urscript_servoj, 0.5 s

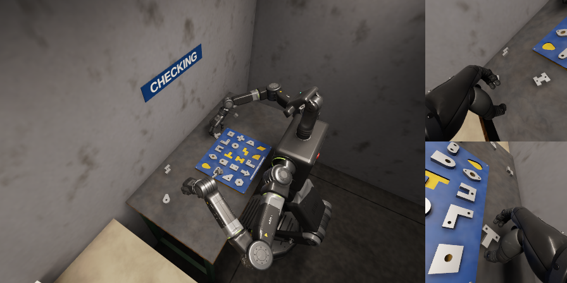R joints 81 37 -93 80 105 -48 -37, 536 -109 892, 0 0 -100, 33 94 0, 66, tips 15 6 124, 23 87 125, 6 87 125, -10 40 66, -22 39 59. L joints 115 105 -95 126 88 -72 13, 332 420 1067, 0 0 -100, -98 18 0, 44, tips 15 -17 124, 24 -76 125, 7 -76 125, -10 -40 66, -21 -39 59. Torso joints 315. Base. Camera -47 797 2050, 37 -54 -76, -84 -54 -3
servoj([1.4139, 0.6451, -1.6184, 1.3924, 1.8336, -0.8349, -0.6493]) # right
rq_move(79) # right
set_thumb([0.015, 0.006, 0.124]) # right
set_index([0.023, 0.087, 0.125]) # right
set_middle([0.006, 0.087, 0.125]) # right
set_ring([-0.010, 0.040, 0.066]) # right
set_little([-0.022, 0.039, 0.059]) # right
servoj([2.0078, 1.8287, -1.6562, 2.2046, 1.5392, -1.2523, 0.2188]) # left
rq_move(139) # left
set_thumb([0.015, -0.017, 0.124]) # left
set_index([0.024, -0.076, 0.125]) # left
set_middle([0.007, -0.076, 0.125]) # left
set_ring([-0.010, -0.040, 0.066]) # left
set_little([-0.021, -0.039, 0.059]) # left
set_torso([0.315])
set_base([0.000, 0.000, 0.0000])

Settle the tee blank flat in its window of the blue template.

servoj([1.4132, 0.6377, -1.6449, 1.3798, 1.8495, -0.8110, -0.6662]) # right
set_ring([-0.010, 0.041, 0.066]) # right
servoj([2.0090, 1.8281, -1.6543, 2.2042, 1.5407, -1.2545, 0.2188]) # left
rq_move(140) # left
set_base([0.000, 0.000, 0.0001])
